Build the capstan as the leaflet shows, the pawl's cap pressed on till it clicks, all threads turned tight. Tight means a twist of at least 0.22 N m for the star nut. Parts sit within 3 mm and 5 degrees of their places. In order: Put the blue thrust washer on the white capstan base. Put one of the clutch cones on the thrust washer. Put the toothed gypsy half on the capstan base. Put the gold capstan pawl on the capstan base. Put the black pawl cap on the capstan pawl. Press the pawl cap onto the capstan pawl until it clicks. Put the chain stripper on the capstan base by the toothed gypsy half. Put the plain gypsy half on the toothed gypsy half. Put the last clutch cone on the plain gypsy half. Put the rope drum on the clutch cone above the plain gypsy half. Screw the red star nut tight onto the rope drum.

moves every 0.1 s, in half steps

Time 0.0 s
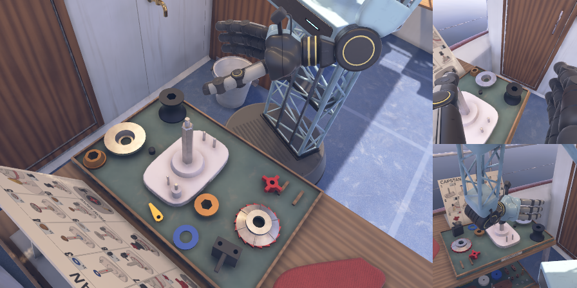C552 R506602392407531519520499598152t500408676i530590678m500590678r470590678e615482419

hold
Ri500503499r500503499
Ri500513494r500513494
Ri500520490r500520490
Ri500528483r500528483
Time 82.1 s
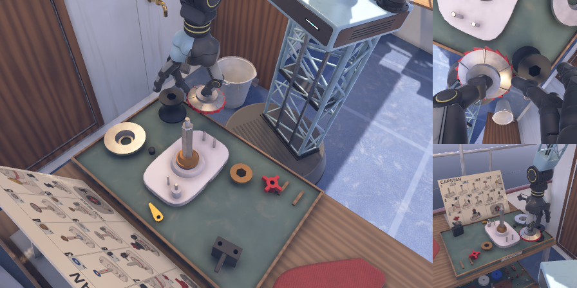C552 R488639409497600501404496529030t500468676i530595677m500521678r470594676e531470451

R392494520500502500500e442524521
R407494516
R429494512
R461494507498500499500
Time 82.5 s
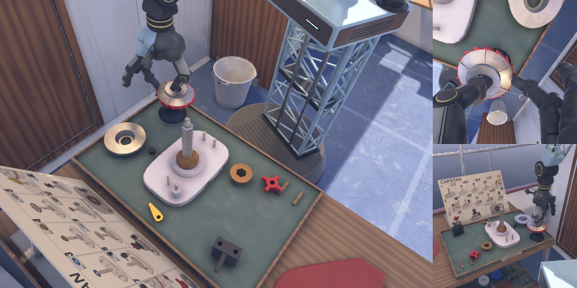C552 R468639413496600502405496530030t500468676i530595676m500521678r470594676e520474454

R486492503
hold
hold
hold
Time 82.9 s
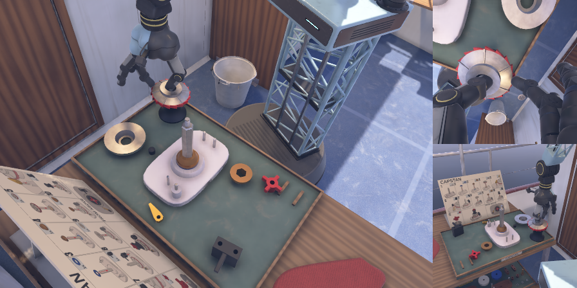C552 R466639413496600501405496530030t500468676i530595676m500521678r470594676e520475454

hold
R508500513491500492500m500467483
R514506522485500487500
R509512523486500488500
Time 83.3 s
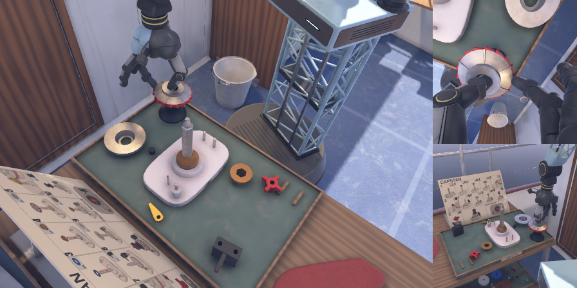C552 R468640415500600497405500530030t500468676i530594677m500521678r470594676e517475459

R503512509492500494500
R502510497
R501504498
R501498503
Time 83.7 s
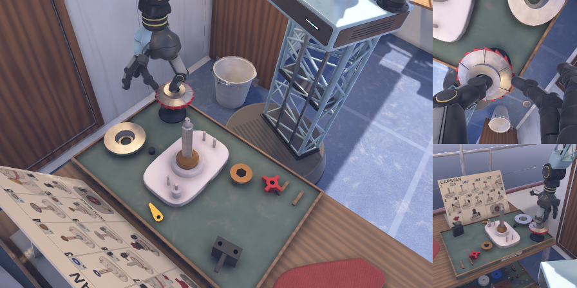C552 R468643415501600494405503530030t500468676i530594677m500521678r470594676e513476461

hold
hold
R500504500500500500500t500515496m500474488
Rt500505499m500491497
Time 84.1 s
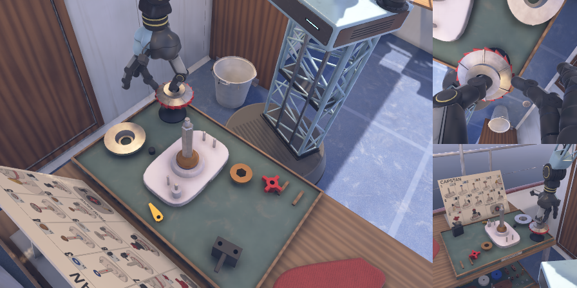C552 R468643416500600494405502530030t500467676i530594677m500521678r470594676e514476461

R502502501t500499500m500501500
R502500501
R500498500t500499500m500501500
R500494500t500499500m500502500
